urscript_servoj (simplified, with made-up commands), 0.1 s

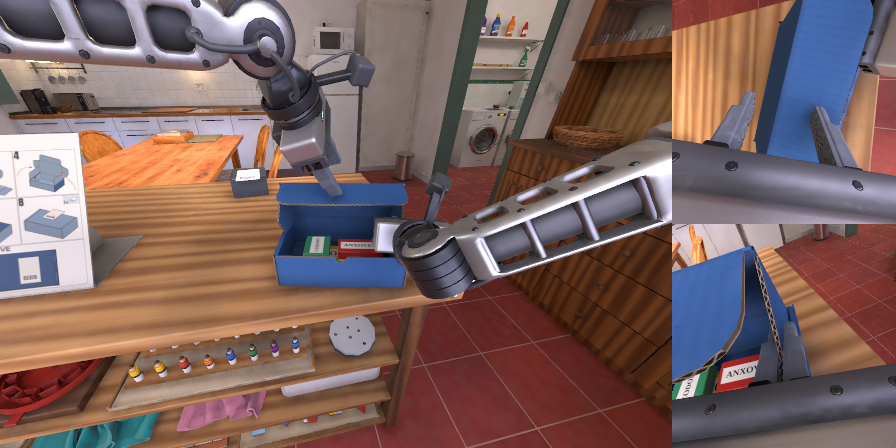R joints 123 27 -130 124 -155 77 125, 535 -121 114, 95 -5 -29, -6 -100 -4, 2. L joints 133 23 -110 93 -71 56 -28, 514 3 219, 49 -34 -80, -85 0 -53, 56. Torso joints 265. Base. Head 0 30. Camera 130 0 344, 87 0 -50, 0 -100 0
right: servoj([2.1415, 0.4778, -2.2768, 2.1688, -2.6968, 1.3354, 2.1740])
right: rq_move(250)
left: servoj([2.3142, 0.4013, -1.9259, 1.6165, -1.2342, 0.9704, -0.4823])
left: rq_move(125)
set_torso([0.265])
set_base([0.000, 0.000, 0.0000])
set_head([-0.0009, 0.5227])

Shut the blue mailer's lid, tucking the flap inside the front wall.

right: servoj([2.1457, 0.4852, -2.2769, 2.1681, -2.6855, 1.3132, 2.1625])
right: rq_move(224)
left: servoj([2.3127, 0.4007, -1.9285, 1.6164, -1.2389, 0.9682, -0.4828])
set_base([0.000, 0.000, 0.0002])
set_head([-0.0025, 0.5236])
